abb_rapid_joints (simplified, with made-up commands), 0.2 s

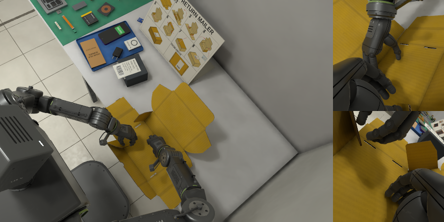R joints 76 29 -125 91 102 -14 -33, 429 -45 764, -4 1 -100, 18 98 0, 51, tips 12 7 104, 18 72 105, 3 71 104, -10 73 102, -23 75 92. L joints 6 33 -46 123 25 -63 30, 343 31 814, -17 -22 -96, -86 51 3, 18, tips 13 -24 105, 17 -55 106, 3 -55 106, -11 -55 103, -23 -57 92. Torso joints 760. Base. Camera 213 -224 1934, 30 23 -93, 79 -60 11
T_ROB_R: MoveAbsJ [76.2,29.3,-125.5,90.9,101.9,-14.0,-33.1], v10, fine, tool0;
T_ROB_R: g_MoveTo 51.4;
T_ROB_R: Set_thumb [12.2,7.5,104.1];
T_ROB_R: Set_index [17.5,71.6,105.2];
T_ROB_R: Set_middle [3.2,71.4,104.2];
T_ROB_R: Set_ring [-10.4,73.0,102.5];
T_ROB_R: Set_little [-23.2,74.5,91.7];
T_ROB_L: MoveAbsJ [5.8,33.1,-46.2,123.2,24.7,-62.6,29.9], v10, fine, tool0;
T_ROB_L: g_MoveTo 18.4;
T_ROB_L: Set_thumb [12.5,-24.0,105.0];
T_ROB_L: Set_index [17.5,-55.0,105.5];
T_ROB_L: Set_middle [3.1,-55.1,105.6];
T_ROB_L: Set_ring [-10.5,-55.3,102.5];
T_ROB_L: Set_little [-23.4,-57.1,92.0];
Set_torso [760.4];
Set_base [0.0,0.0,0.0];

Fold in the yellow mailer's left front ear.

T_ROB_R: MoveAbsJ [75.2,29.1,-125.2,90.1,102.3,-14.2,-33.8], v20, fine, tool0;
T_ROB_R: g_MoveTo 51.7;
T_ROB_R: Set_thumb [12.7,7.4,104.3];
T_ROB_R: Set_index [17.5,71.8,105.3];
T_ROB_R: Set_middle [3.5,72.2,105.3];
T_ROB_R: Set_ring [-10.4,73.1,102.5];
T_ROB_R: Set_little [-23.1,74.5,91.7];
T_ROB_L: MoveAbsJ [6.8,32.2,-45.9,126.8,21.9,-68.2,32.4], v80, fine, tool0;
T_ROB_L: g_MoveTo 53.2;
T_ROB_L: Set_thumb [13.5,0.0,104.0];
T_ROB_L: Set_index [17.4,-71.0,105.5];
T_ROB_L: Set_middle [3.1,-70.1,105.6];
T_ROB_L: Set_ring [-10.5,-71.3,102.5];
T_ROB_L: Set_little [-23.4,-73.2,92.0];
Set_base [-0.1,-0.1,0.0];
